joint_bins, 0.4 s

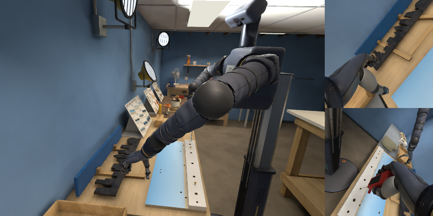R joints 27 81 -65 142 76 -43 -37, 241 -188 244, 0 -1 -100, 2 100 -1, 36, tips 15 21 124, 21 71 126, 4 72 125, -13 72 121, -28 67 109. L joints 76 51 -122 97 21 -27 78, 522 239 123, 0 0 -100, -94 34 0, 84, tips 15 3 124, 21 -96 125, 4 -96 125, -13 -97 122, -28 -97 106. Torso joints 931. Base. Camera 375 884 614, 7 -96 -27, -100 -8 4

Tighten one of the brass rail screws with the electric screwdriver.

137 121 106 117 122 134 123 57 128 128 128 128 128 128 128 128 128 128 128 128 128 128 128 128 128 128 128 128 128 128 222 128 128 128 128 128 128 128 128 128 128 128 128 128 128 128 128 128 128 128
